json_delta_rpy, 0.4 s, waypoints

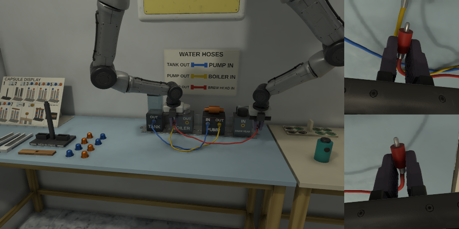R 306 -303 99, 19 -1 -98, -3 -100 0, 14. L 317 98 98, 19 -1 -98, -3 -100 0, 15. Base. Camera -822 -46 549, 93 13 -34, 13 -99 -1

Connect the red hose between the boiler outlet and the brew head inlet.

{"right": {"position": {"x": 15.5, "y": 40.2, "z": -8.1}, "rotation": {"roll": 0.2, "pitch": 0.5, "yaw": 0.0}, "grip": 0.00}, "left": {"position": {"x": 12.3, "y": -41.5, "z": -7.9}, "grip": 0.00}}
